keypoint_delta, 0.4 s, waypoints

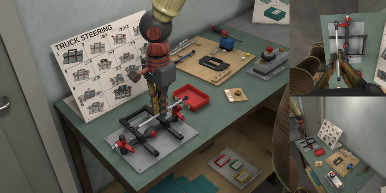R 7 599 702, 1 100 1, -63 0 78, 6. Base. Camera 1621, -4 61 79, 100 7 0

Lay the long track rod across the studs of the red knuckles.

R497518493495501504502501495 B500500500
